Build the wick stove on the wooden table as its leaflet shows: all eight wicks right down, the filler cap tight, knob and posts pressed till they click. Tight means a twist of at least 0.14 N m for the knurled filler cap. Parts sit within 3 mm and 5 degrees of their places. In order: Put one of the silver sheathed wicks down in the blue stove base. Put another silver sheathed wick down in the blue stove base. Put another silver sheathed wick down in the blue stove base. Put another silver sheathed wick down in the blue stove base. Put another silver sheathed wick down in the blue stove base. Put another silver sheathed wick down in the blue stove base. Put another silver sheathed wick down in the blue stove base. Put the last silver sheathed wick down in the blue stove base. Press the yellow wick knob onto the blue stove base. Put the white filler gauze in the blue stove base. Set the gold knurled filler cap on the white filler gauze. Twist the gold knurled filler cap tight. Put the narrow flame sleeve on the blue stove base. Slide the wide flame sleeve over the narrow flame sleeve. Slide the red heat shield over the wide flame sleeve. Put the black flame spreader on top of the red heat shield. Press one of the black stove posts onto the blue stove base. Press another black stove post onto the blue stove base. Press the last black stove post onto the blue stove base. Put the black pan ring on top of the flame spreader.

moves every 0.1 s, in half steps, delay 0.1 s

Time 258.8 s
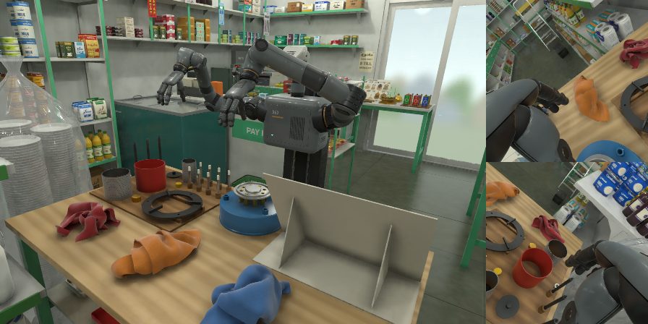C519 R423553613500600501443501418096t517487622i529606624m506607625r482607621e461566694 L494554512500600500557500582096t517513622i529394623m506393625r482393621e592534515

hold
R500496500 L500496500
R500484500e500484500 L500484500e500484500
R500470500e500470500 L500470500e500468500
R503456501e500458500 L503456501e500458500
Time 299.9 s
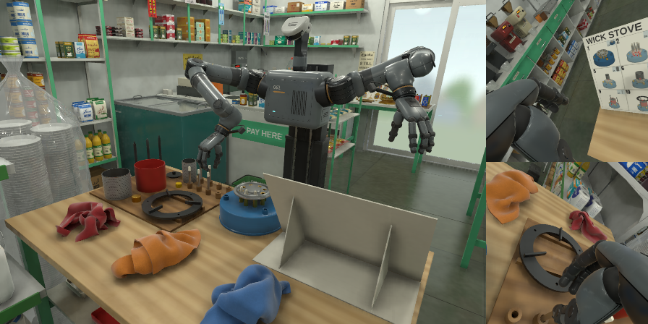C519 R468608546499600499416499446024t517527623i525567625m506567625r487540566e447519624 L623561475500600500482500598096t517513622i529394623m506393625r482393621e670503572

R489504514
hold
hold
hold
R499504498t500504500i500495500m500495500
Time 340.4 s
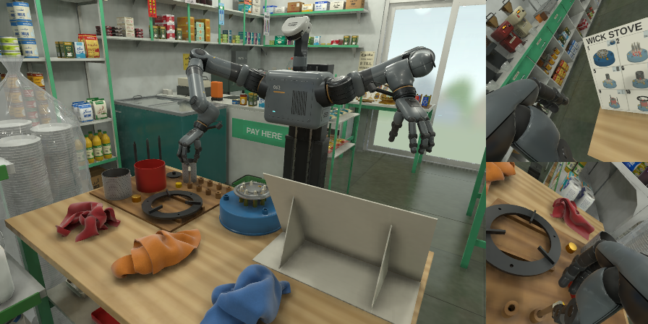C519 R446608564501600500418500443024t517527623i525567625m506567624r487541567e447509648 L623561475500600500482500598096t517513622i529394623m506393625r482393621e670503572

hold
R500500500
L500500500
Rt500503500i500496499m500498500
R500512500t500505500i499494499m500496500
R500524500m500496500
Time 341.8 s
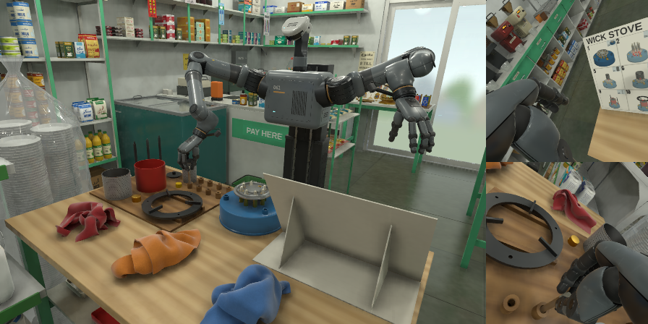C519 R445616565500600500418500443003t517537624i524556624m506557625r487541567e446512645 L623561475500600500482500598096t517513622i529394623m506393625r482393621e670503572

R500498500t500502499i500500499m500499499
R500484500t500507498i500499499m500497499r500500499
R500468500t501510497i500499499m500495498r500500497
R502456499i500497499
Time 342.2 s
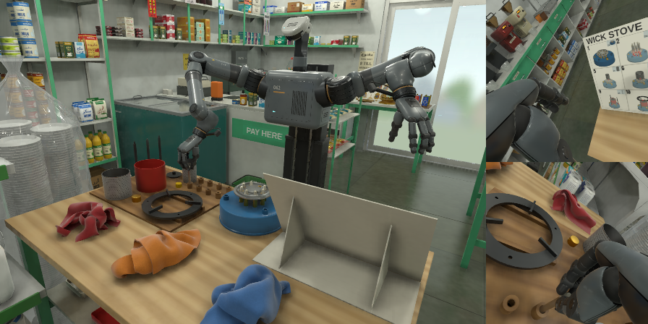C519 R445615564500600500418500443002t517537624i524555624m506556625r487541567e446512645 L623561475500600500482500598096t517513622i529394623m506393625r482393621e670503572

R507450497t501507498r500500497
R522454485r500500497
R538462473r500500497
R555466458501498502500r500500497e504480452
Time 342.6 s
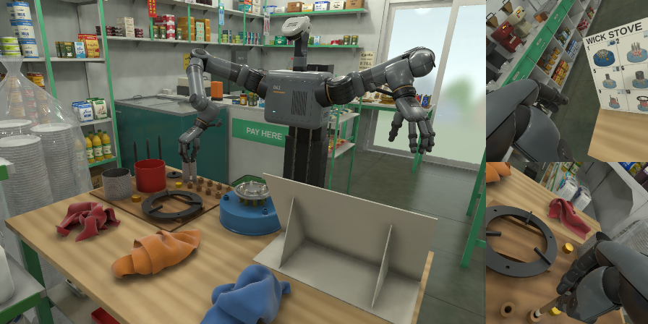C519 R447605563500600500418500443000t517539623i524555624m506556624r487541563e447508649 L623561475500600500482500598096t517513622i529394623m506393625r482393621e670503572

R567470450e507478435
R578472445498498501500r500501497e510482427
R580474444498498501500t500507498i500496499e514486422
R580476444498496501500t500508497m500495498r500501498
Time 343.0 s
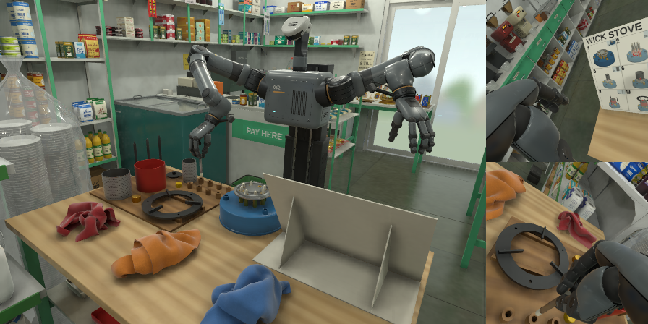C519 R461598553499600499418499442000t517539623i524555624m506556624r487541559e449504636 L623561475500600500482500598096t517513622i529394623m506393625r482393621e670503572

R578476445498496501500t500509497i500495499r500501498
R580476444i500495498
R580476444498498501500t501509497m500494497r500501499
R580476444498496501500t501510496
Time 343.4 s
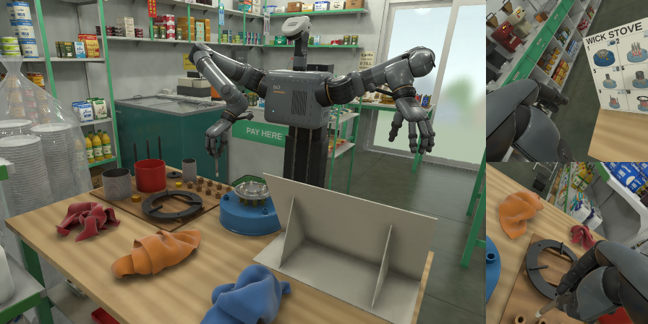C519 R479593540498600498419498441000t517539623i524554624m506556625r486542557e454502619 L623561475500600500482500598096t517513622i529394623m506393625r482393621e670503572

R580476444498496501500
R578476445498496501500e552492431
R579476447
R579476447498498501500
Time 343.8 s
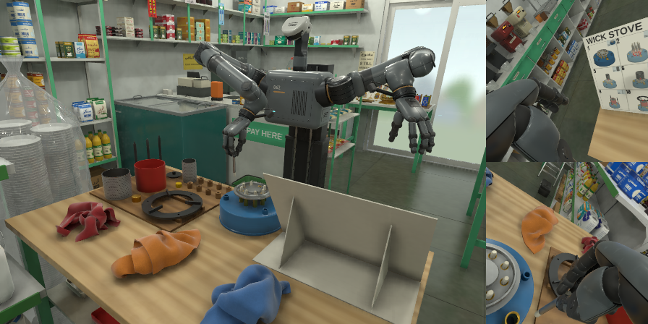C519 R496587528497600498421496439000t517539623i524554624m506556624r486543556e463501603 L623561475500600500482500598096t517513622i529394623m506393625r482393621e670503572

R575480447499498503500
R565490454498496501500
R554500464
R535508477
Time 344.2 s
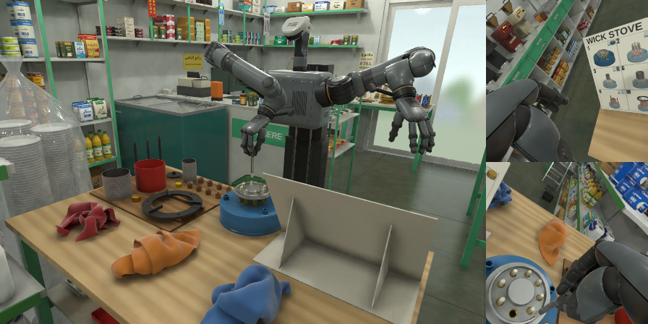C519 R513583516496600497422495437000t517539623i524554624m506556624r486543556e475502590 L623561475500600500482500598096t517513622i529394623m506393625r482393621e670503572

R520514486
R508510494498498501500
hold
hold
